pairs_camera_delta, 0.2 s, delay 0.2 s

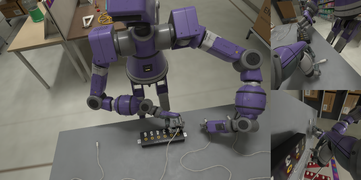R 233 221 887, 40 89 -21, 92 -40 3, 1, tips 19 34 106, 19 56 108, 6 45 63, -10 44 56. L 417 196 949, 12 20 97, 99 -13 -9, 16, tips 17 -25 106, 17 -69 107, 6 -43 74, -10 -40 66. Base. Camera 941, -15 -62 -77

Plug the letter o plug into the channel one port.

R: position x=+3 y=+9 z=+11 rotation rx=-2.4 ry=-1.5 rz=+1.7 grip=-1 thumb thumb_x=+0 thumb_y=+4 thumb_z=-2 index index_x=+1 index_y=-4 index_z=-2 middle middle_x=+0 middle_y=+0 middle_z=+1 ring ring_x=+0 ring_y=-1 ring_z=+1 | L: position x=+0 y=+0 z=+0 grip=+1 thumb thumb_x=+0 thumb_y=+0 thumb_z=+0 index index_x=+0 index_y=+0 index_z=+0 middle middle_x=+0 middle_y=-1 middle_z=+0 ring ring_x=+0 ring_y=+0 ring_z=+0
